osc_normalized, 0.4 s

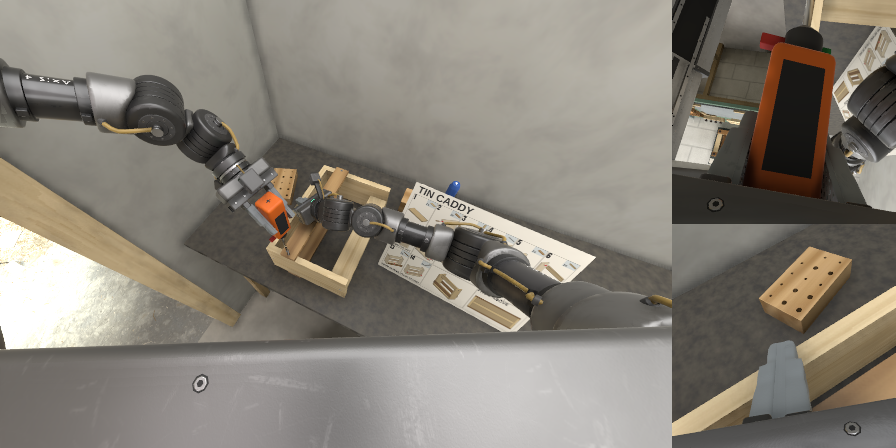R 588 95 147, 63 54 -56, 64 -76 0, 0. L 398 106 332, -50 -59 -63, 77 -64 0, 42. Base. Camera 118 -2 766, 53 -2 -85, -3 -100 0

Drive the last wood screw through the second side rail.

[0.000, 0.000, 0.000, 0.000, 0.000, 0.000, 1.00, 0.000, 0.001, -0.011, 0.000, 0.000, 0.000, 0.42, 0.000, 0.000, 0.000]
